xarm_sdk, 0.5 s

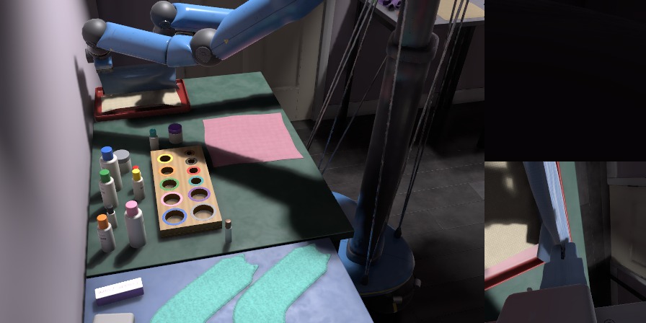R 618 85 918, 30 -40 -87, 53 -69 50, 2. L 769 200 917, 39 -51 -76, 46 -61 64, 2. Base. Camera -160 1284 1565, 31 -74 -60, -92 -39 1
right.set_servo_cartesian([617.5, 85.1, 917.9, 150.1, 0.2, 37.2])
right.set_gripper_position(20)
left.set_servo_cartesian([768.5, 200.4, 917.0, 139.8, 0.0, 37.2])
left.set_gripper_position(20)
base.move(0.0, 0.0, 0.0)

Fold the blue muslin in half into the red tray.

right.set_servo_cartesian([602.4, 104.4, 895.8, 150.1, 0.1, 36.8])
right.set_gripper_position(5)
left.set_servo_cartesian([755.1, 219.5, 895.1, 139.8, -0.1, 37.3])
left.set_gripper_position(0)
base.move(-0.2, 0.1, 0.0)
